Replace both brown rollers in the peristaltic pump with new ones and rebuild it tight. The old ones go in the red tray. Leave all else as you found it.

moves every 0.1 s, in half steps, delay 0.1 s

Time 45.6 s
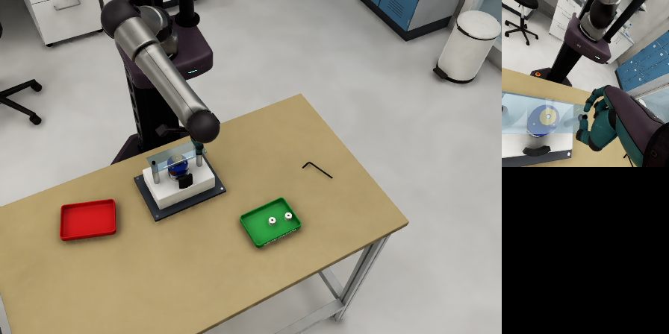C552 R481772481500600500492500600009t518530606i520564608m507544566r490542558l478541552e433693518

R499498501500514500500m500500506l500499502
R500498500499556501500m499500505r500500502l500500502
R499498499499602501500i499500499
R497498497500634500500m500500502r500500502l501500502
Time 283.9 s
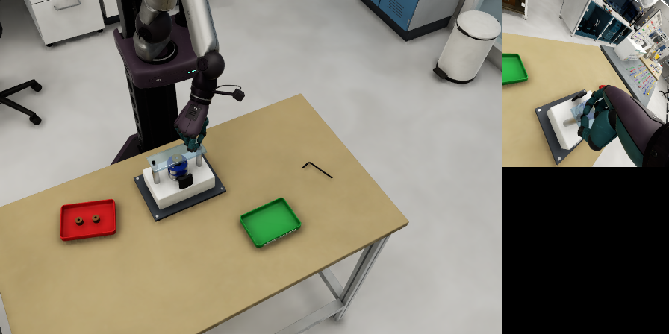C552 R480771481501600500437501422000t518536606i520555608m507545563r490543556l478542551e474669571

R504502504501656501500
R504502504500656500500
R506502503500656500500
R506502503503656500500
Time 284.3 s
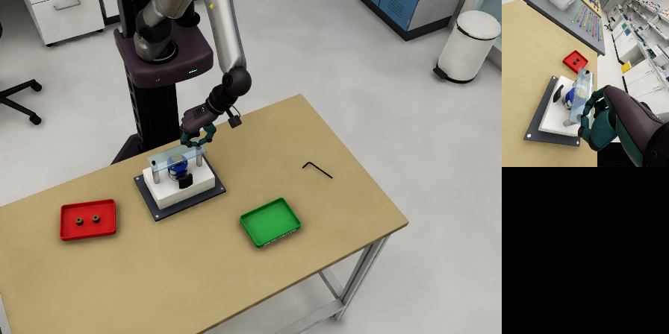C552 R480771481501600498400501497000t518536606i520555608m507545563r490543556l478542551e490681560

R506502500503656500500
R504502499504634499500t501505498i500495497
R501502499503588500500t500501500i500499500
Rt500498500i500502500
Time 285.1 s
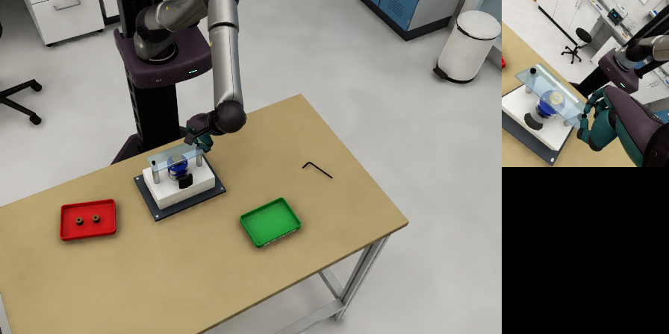C552 R481772481500600499438500579008t517530606i519562608m507545565r490542557l478541552e494692545

Rm500500506r500499506l501500503
R496498501500478500500m500499505l500500503
R496500501500434500500m500499504r500499505l500500502
R494500503500390500500r500500502
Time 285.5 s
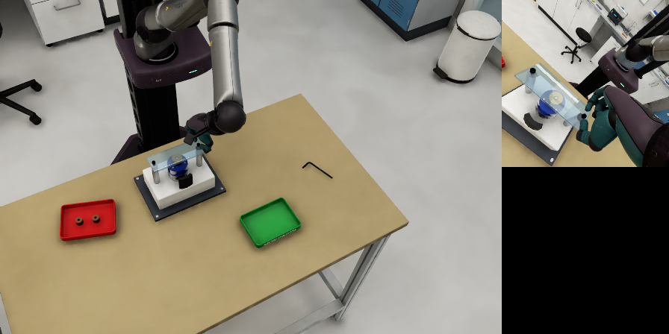C552 R481772481500600499430500571008t517531606i518564607m507544573r490540564l478540558e494691547

R494498503500360500500r500500502l501500501
R494496503499348501500e459424598
R494496500499344501500l500500501
R496498499499342501500l500499501
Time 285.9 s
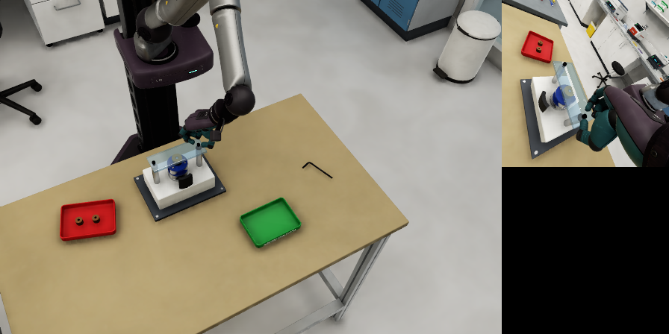C552 R480772481501600499401501511008t517531606i518564607m507544574r490540566l479540559e489680561

R496498499499342501500
R497500500499342501500
R497500500500342500500
R501500501499354499500
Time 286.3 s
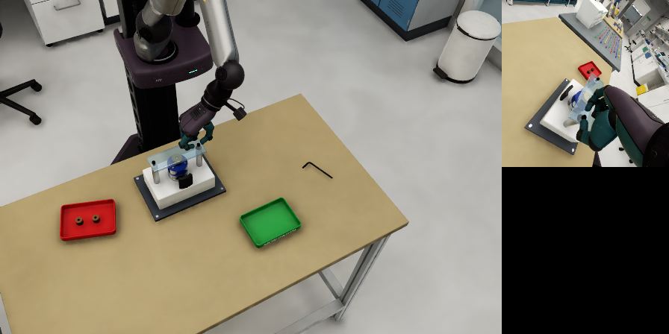C552 R480772481501600501427501432008t517531606i518564607m507544574r490540566l479539559e472668572

R501498501497380500500
R501498501496406499500
R500498500497422500500
R497498500499430499500
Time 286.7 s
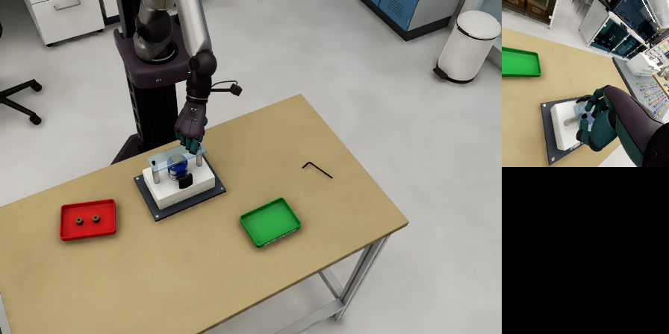C552 R480772481500600501485501401008t517531606i518564607m507544574r490540566l479539559e458664573

R496496499499436499500
R496496499499440499500
R497496497497442500500e445498479
R499496499497444500500
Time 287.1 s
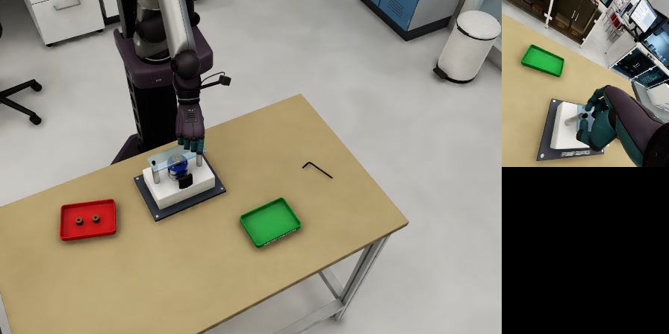C552 R480772481500600502524502403008t517531606i518564607m507544574r490540566l479539559e449663570

R499496499497444500500e452502475
R499498499499440499500
R499498499500430500500
R501496499500420497500
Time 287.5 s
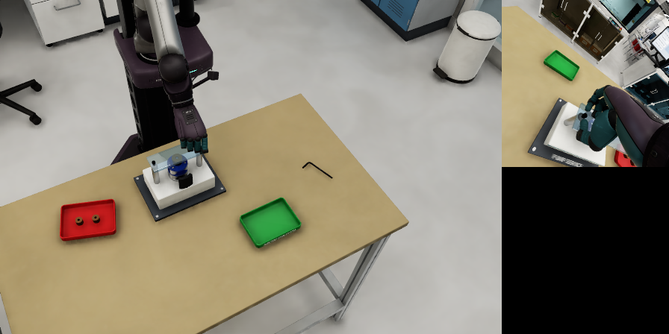C552 R480772480499600501554502416008t517531606i518564607m507544574r490540566l479539559e441663565

R501494499500412497500
R501496499500392497500
R503498500499372499500e445540408
R503498500500356497500
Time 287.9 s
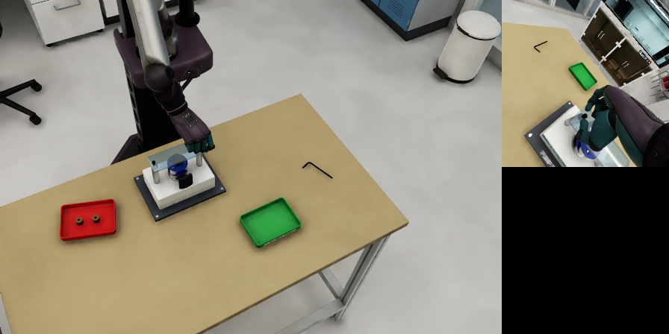C552 R481772480499600501586502450008t517531606i518564607m507544574r490540566l479539559e431667554

R501500501500348497500
R499500504501344499500
R497502506500344500500
R497502506501344501500
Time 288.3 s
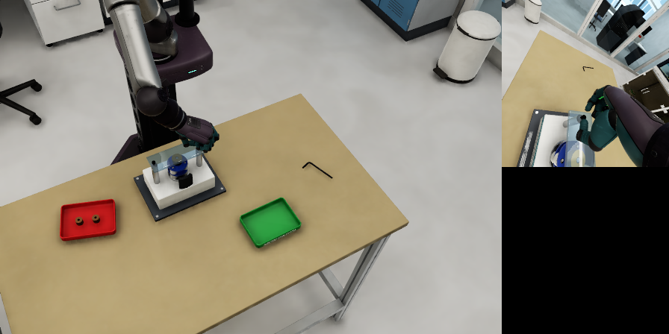C552 R482771480500600500595500530008t517531606i518564607m507544574r490540566l479539559e426678536

R497502506500344503500
R497502506500344503500
R496502504501348504500
R497500503501382504500
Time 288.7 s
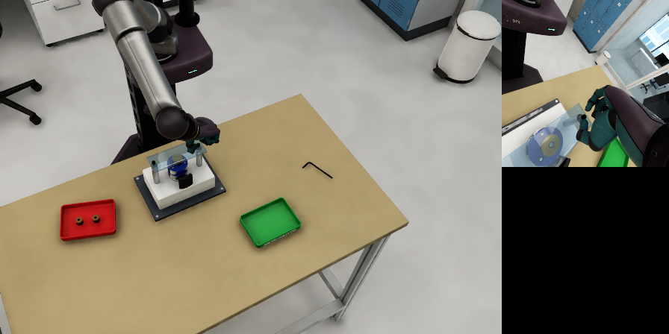C552 R482772481501600499539501592008t517531606i518564607m507544574r490540566l479539559e431688522

hold
hold
R499500501500490503500
R499500501
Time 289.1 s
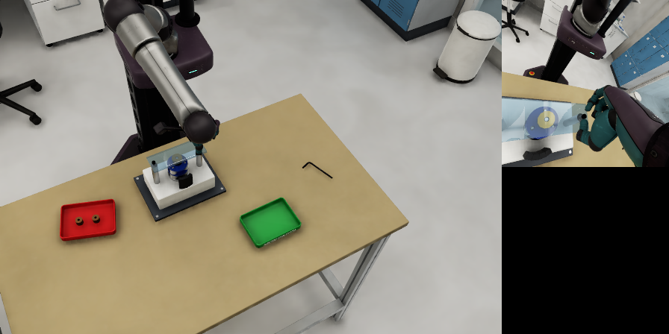C552 R481772481500600500499500600008t517531606i518564607m507544574r490540566l479539559e435691519

hold
Rt500505500i500495500
hold
Ri500495500
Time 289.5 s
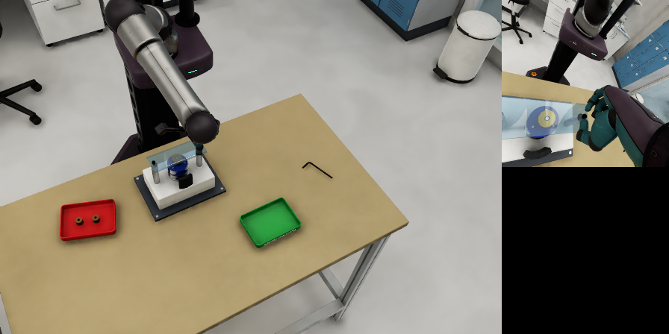C552 R481772481500600500498500600003t517534606i518560608m507544574r490540566l479539559e436691519

Ri500495500
Ri500495500
Rt500496500i500495500
Rt500499499i500499499
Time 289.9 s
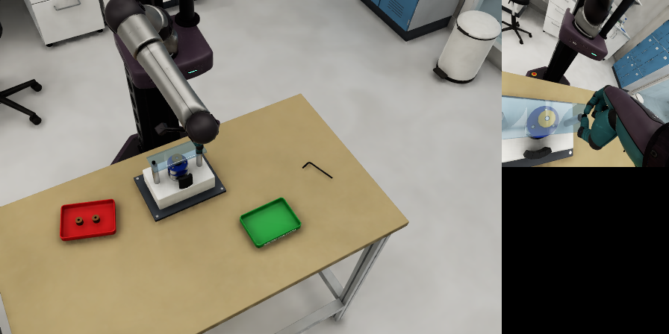C552 R481772481499600500498500600001t517533606i519555608m507544574r490540566l479539559e436691519

Rt501503498i501496497m500500499r500500498l500500499
Rt501508497i501494496m500500497r500500497l501500497
Rt501507497i502493496
Rt501507497m500500497r500500497l501501497
Ri501492496m500500497r500500497
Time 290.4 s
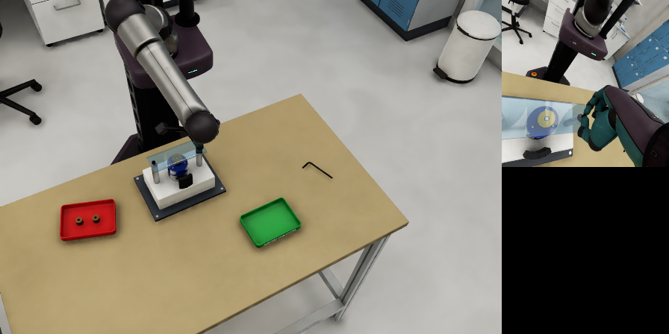C552 R482772481499600500499500600000t517536605i520555607m507544571r490540563l479539557e436691519

R497500500500518500500t501508497i500491496m500500497r500500497l500500498
R497500500500562500500i501491495m500500497r500500497l500500498
R499500499500606500500m500500497l500500498
R497500497500636500500m500500497r500501497l500501498
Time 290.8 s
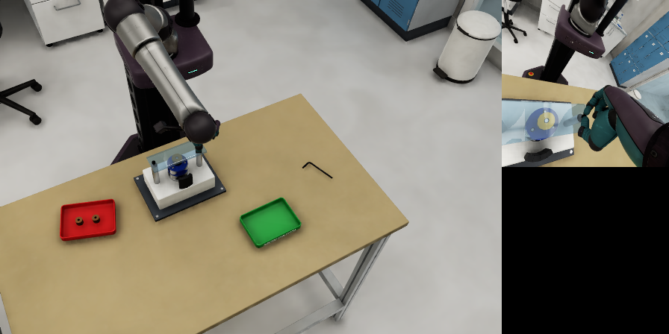C552 R482772481499600500516500599000t517536606i519555608m507544567r491540559l479540554e433689521

R497500497500650500500
R497500497500656500500t502508496m500501498l500501499
R494500497501658499500r499501499l500501499
R494500497500658497500
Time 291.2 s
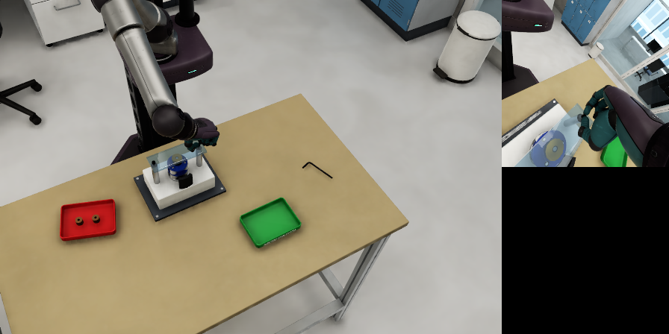C552 R482772480498600500582501557000t517536606i519555608m507544564r491541557l479541552e426679534

R493500499499658499500
R493502501499658499500m500500499r500501499
R492502503499650499500
R493502504499632499500
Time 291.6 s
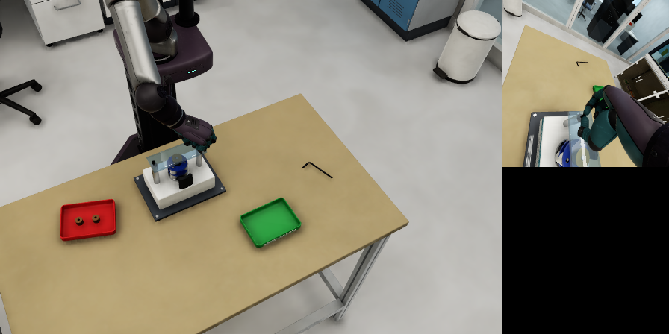C552 R481772480499600501596501474000t518535606i519554608m507545563r490542556l478541551e429668553

R493502504500612500500
R494502506500598500500
R494502506499584499500
R497502506499572499500
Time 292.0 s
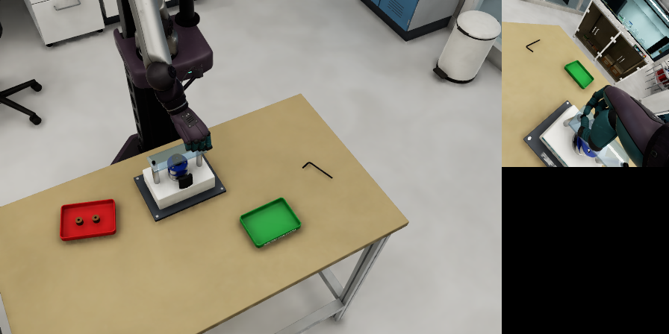C552 R480772480500600502562502422000t518536605i519555607m507545563r490543556l478541551e439664564

R497502506499562499500
R497502506500558500500e552496530
R499502507500556500500
R499502507500556500500e551500522
